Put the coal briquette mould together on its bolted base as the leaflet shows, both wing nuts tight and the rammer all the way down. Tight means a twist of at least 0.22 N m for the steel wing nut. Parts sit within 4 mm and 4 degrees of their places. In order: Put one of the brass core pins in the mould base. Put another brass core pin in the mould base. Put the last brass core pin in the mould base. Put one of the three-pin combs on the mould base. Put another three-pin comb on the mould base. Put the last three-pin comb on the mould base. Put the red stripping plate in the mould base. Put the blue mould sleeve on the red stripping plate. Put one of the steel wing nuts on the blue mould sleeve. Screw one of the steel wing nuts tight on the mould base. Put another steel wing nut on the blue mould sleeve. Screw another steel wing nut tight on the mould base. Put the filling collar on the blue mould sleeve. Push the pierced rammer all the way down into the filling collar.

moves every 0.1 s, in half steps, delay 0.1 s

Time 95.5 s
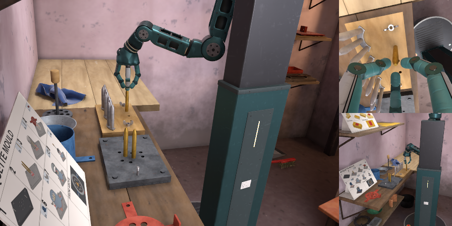C522 R465600554501600500593499462018t500484653i516509652m485509652e547549545

R500528500t500506500i496498500m504498500
R500516500t500506500i496498500m504498500
Ri496498500m504497500
Rt500503498i496497498m505497498
Rt500508495i489494493m511494493
Rt500513492i484491489m516491489
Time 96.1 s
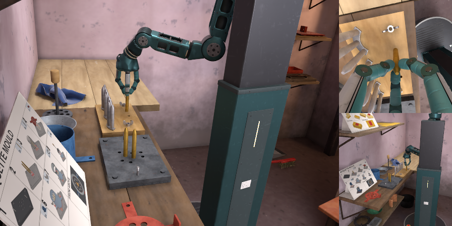C522 R465603554501600500593499462009t500490653i512507653m488507653e547549544

Ri484491490m516491489
R500500500m516491490
R500494500t500511494
R500472500
R500448494
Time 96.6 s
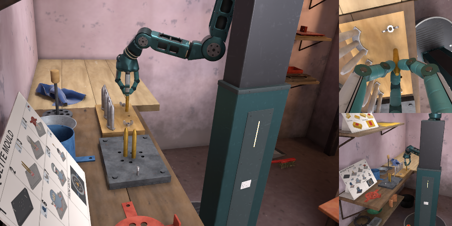C522 R465603554501600500593499462008t500491652i512507652m488507652e547549545

R500436467500504500500
R503436438500508500500
R506446413500510500500
R508458402500512500500
R511468399500512500500
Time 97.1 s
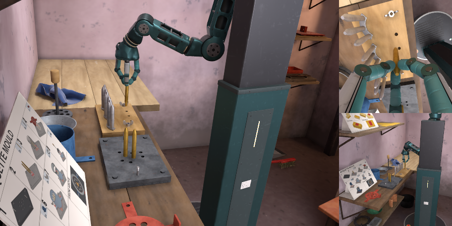C522 R466588540500600500590500457008t500491652i512507652m488507652e544549541

R514474399499512499500
R521482397499512499500
R527488397499512499500
R532496399499510499500
R534504398499510499500
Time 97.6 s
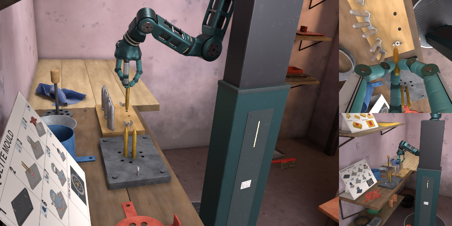C522 R471583513500600500585500447008t500491652i512507652m488507652e540548533

R531514398500512500500
R524524400500512500500
R520532401499512499500
R516536403499510499500
R516538403499510499500i484492491m517491490
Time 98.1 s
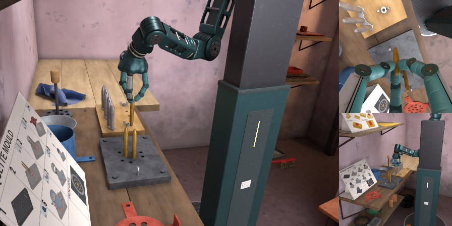C522 R478590484500600501578500438008t500491652i512507652m488507652e536544520

R514536407499510501500i484492491m517491490
R512530424499510501500i484492491m517491490
R508522447i484492491m517492490
R505510474i484492491m517492490
Ri484492491m517492490
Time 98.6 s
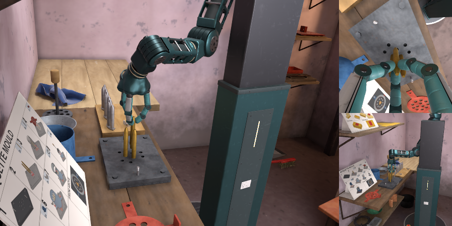C522 R480597467500600501574501433008t500491652i512507652m488507652e532538508

Ri484493491m517492490
R500500503499502499500i484493491m517492490
Ri484493491m517492490
R500498500500500500500i484493491m517492490
R500498500i484493491m517492490
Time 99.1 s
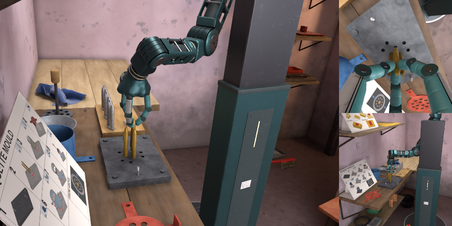C522 R480597467500600500574500432008t500491652i512507652m488507652e532538509

R500504500i483493491m517492490
R500508500t500510495i483493491m517492490
R500508500i483493491m517492490
R500508500i483493490m517492489
R500508500i483493490m517492489
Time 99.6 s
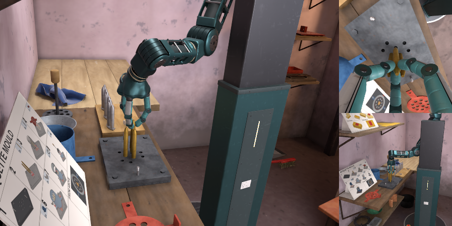C522 R480599467500600500574500433008t500490652i512507652m488507652e532538508

R500510500i483493490m517492490
R500510500i483493490m517492490
R500508500i483493490m517492490
R500508500i483493490m517492490
R501510501i483493490m517492490
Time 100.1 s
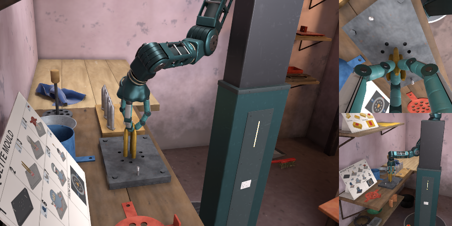C522 R480601467500600500574500433008t500490652i512507652m488507652e532538508

R501510501i483493490m517492490
R500508500i483493490m517492490
R500504500i483493490m517492490
Ri483493490m517492490
Ri483493490m517492490
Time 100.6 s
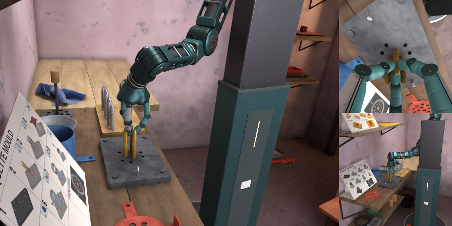C522 R480603467500600500574500433008t500490652i512507652m488507652e532538508

Ri483493490m517492490
Rt500508496i487495493m513494493
R500502500t500503499i495498498m505498498
R500504500t500499500i501500500m499500500
R500502500t500499500
R501498501t500498500i501501500m499501500
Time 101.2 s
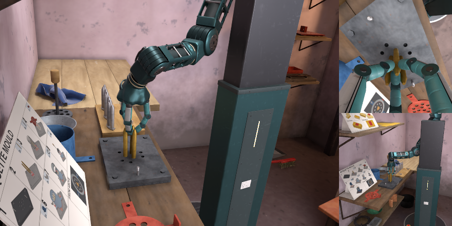C522 R480603467500600500574500433011t500489652i513508652m487508652e531538508

R500482500t500498500i502501500m498501500
R500468500t500497499i503501499m498501499
R500464500
R501470501t500496500i501500500
R500482500m500500501
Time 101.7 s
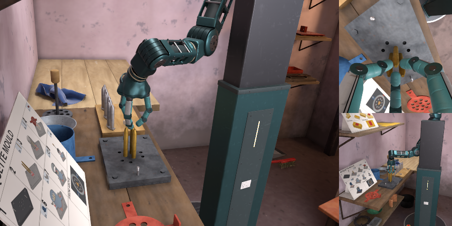C522 R481597467500600500574500433018t500485652i516509651m485509651e532538509

hold
hold
R500500500
Rt500494500i504502500
hold
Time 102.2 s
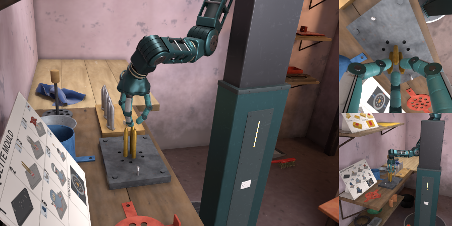C522 R480596467500600500574500433022t500479652i517510652m485509653e532538508

Rt500493500i505503500
Rt500492501i505503501
Rt500491501i506503501
Rt500491501i506503501
Rt500491500i506503500
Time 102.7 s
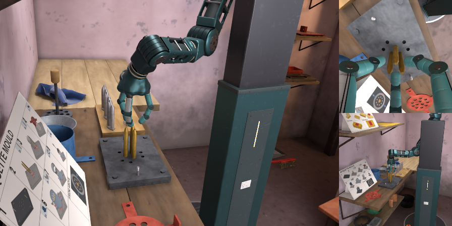C522 R480596467500600500574500433037t500466653i525514653m485509653e532538508

Rt500491500i506503500
Rt500491500i506503500
Rt500491500i506504501
Rt500491500i506504501
Rt500492499i506504500
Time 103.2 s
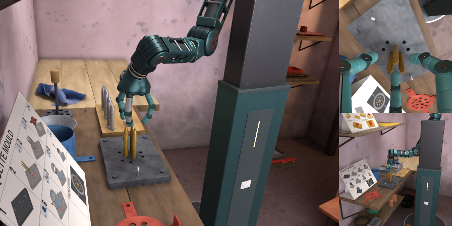C522 R480596467500600500574500433052t500453653i533519653m485509653e532538508

Ri506503500
R499498504500502500500i505503500
R490488523500510500500t500499500i506503500
R478480548500520500500i505503499
R469476569500528500500i505503499
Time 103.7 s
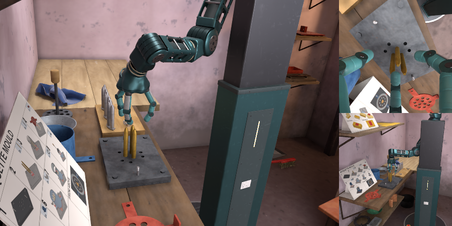C522 R477593473500600500567500426062t500448652i542524653m485509653e531539511

R463478582500532500500
R460486588500534500500
R458496587500536500500
R460504585500536500500
R461508584501536501500
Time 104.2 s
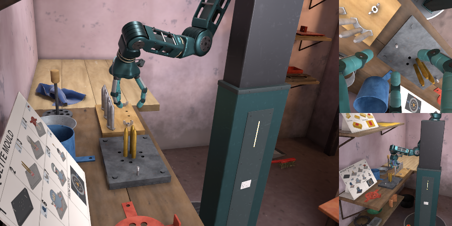C522 R468591494500600499543499410064t500448652i545526653m485509653e527541520

R463510582503536500500
R463510582501536499500
R462510580500534500500
R460510580501536501500
R458506575501536501500
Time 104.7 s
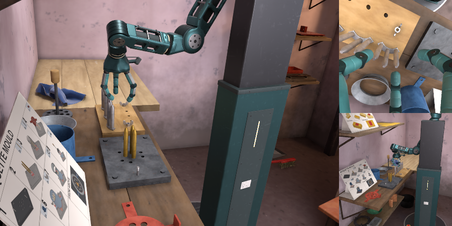C522 R458594515500600500512500401064t500448652i545526653m485509653e520539526

R455502573501536501500
R456502568500534500500
R456500563500532500500
R465502550501526501500
R476502535501518501500
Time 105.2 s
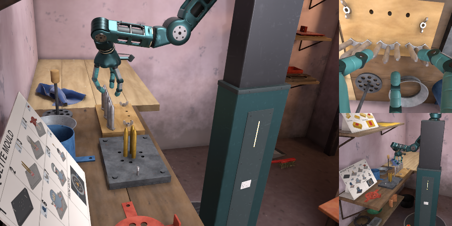C522 R447594532500600500482500402064t500448652i545526653m485509653e508534532

R488502519
R496500504500504500500
hold
hold
R499516499500498500500t500503500i498499500m503499500
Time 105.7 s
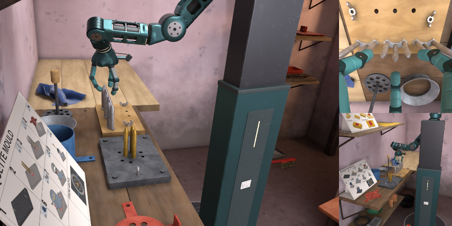C522 R446595535500600500478500402064t500448652i545526653m485509653e506532532

R497532497t500505500i496498500m504497500
R497540497500498500500t500505500i496498500m505497500
R499538499t500505500i496497500m505497500
R500526500t500505500i496497500m505497500
R500512500t500505500i496497500m505497500
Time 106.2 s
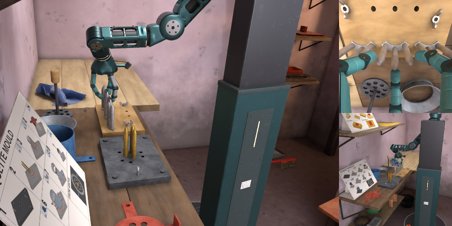C522 R445603534500600500479500402051t500455653i539523653m491505653e504531532

R500504500t500501500i496497500m505497500
Rt500499500i496497500m501499499
Rt500506499i494497499m507496496
R500502500t500516497i483490495m517490488
Rt500524493i473484490m526485479
Rt500526492i471483488m527484477
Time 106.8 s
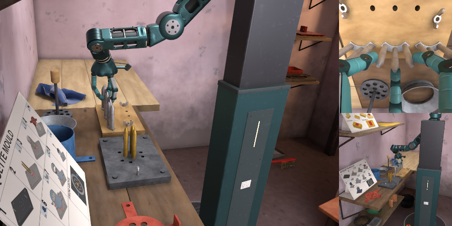C522 R445604534500600500479500402044t500457652i536521652m494503652e504530532

R500496500
R500472500
R500444497500502503500i472484489
R497424486499510513500
R497422473495518526500
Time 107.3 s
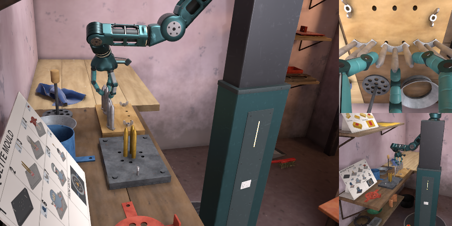C522 R445595533496600500476499403043t500458652i535520652m494503652e507533532

R497448456486530539500
R500484441476540543500
R503500429468546541500
R508502423463550534500
R516500423457554523500
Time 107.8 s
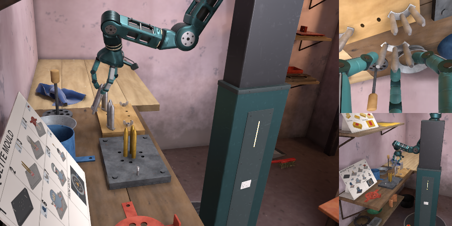C522 R444589515457589487446463425043t500458652i535520652m494503652e520540531

R525500422454554515500
R532500426455554505500m526484479
R541500429455556496500m526484479
R551500433456556486500m526484479
R559502435458556478500m526484478
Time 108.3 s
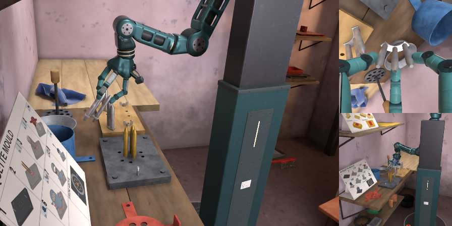C522 R454589496448583478419444480043t500458652i535520652m494503652e528544531

R571502440462556471500m526484478
R581502444467554465500m526483479
R588506451477552457500i473483489m526483479
R592508456485550451500i473483489m526483479
R583512465496548448500i473483489m526483478
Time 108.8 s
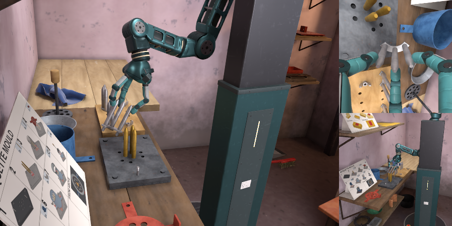C522 R474591483467592480408473528043t500458652i535520652m494503653e534546531

R570514471508548447500i473483489m525483478
R540516474519546452500i473483489m525483478
R516516474524542459500i473483489m525483478
R492514471514536475500i473483489m525483479
R480512471504528490500i473483489m525483479
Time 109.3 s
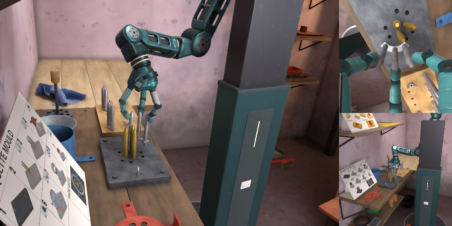C522 R484596476500600500421500562043t500458652i535520652m494503652e526541523

R484508482499516499500i473483489m525483479
Ri473483489m525483479
Ri473483489m525483479
Ri473483489m525483479
Ri473483489m525483479
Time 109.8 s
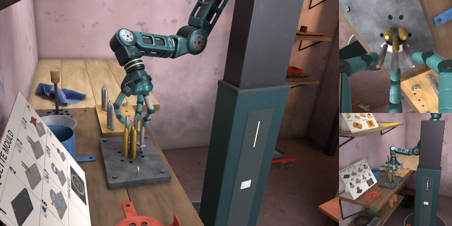C522 R482598474500600500426500567043t500458652i535520652m494503652e524540522

R497502500i473483489m525483479
R497506503500502500500i473483489m525483479
R497508503i473483489m525483479
R499508501i473483489m525482479
R500508500i473483489m525482479
